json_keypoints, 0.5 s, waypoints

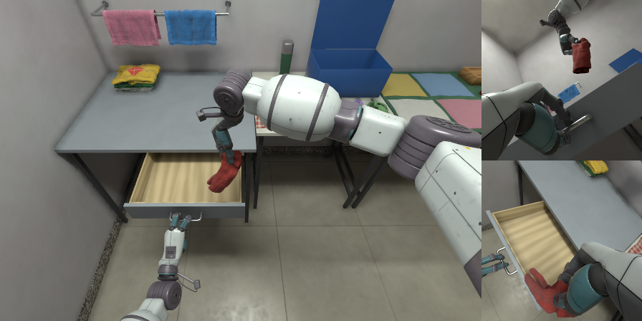R 634 40 963, -40 -20 -90, 80 40 -44, 4, tips 21 43 154, 30 68 156, 6 66 155. L 532 220 710, 91 0 -42, -42 1 -91, 3, tips 25 -45 153, 41 -68 155, 6 -69 155. Base. Head 0 49. Camera 112 0 1543, 66 0 -75, 0 -100 0
{"right": {"points": [681.8, 63.4, 1070.6, 624.9, 34.9, 968.1, 643.8, 44.4, 957.7], "thumb": [21.1, 43.1, 154.1], "index": [30.2, 67.7, 155.7], "middle": [5.5, 66.4, 155.2]}, "left": {"points": [423.1, 220.3, 760.5, 526.8, 220.5, 699.1, 536.7, 220.3, 720.3], "thumb": [24.7, -45.0, 153.4], "index": [41.2, -68.5, 154.6], "middle": [6.2, -69.0, 154.7]}, "base": [0.0, 0.0, 0.000], "head": [-0.001, 0.849]}

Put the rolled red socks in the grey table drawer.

{"right": {"points": [680.6, 63.3, 1071.1, 625.3, 35.5, 967.8, 641.3, 43.6, 959.0], "thumb": [22.7, 61.8, 148.3], "index": [29.3, 55.0, 150.7], "middle": [5.8, 60.3, 152.0]}, "left": {"points": [410.7, 219.8, 760.8, 515.0, 219.9, 700.6, 523.5, 219.7, 718.7], "thumb": [26.6, -82.1, 136.4], "index": [28.9, -44.5, 142.6], "middle": [6.2, -58.1, 148.7]}, "base": [0.0, -0.1, 0.000]}
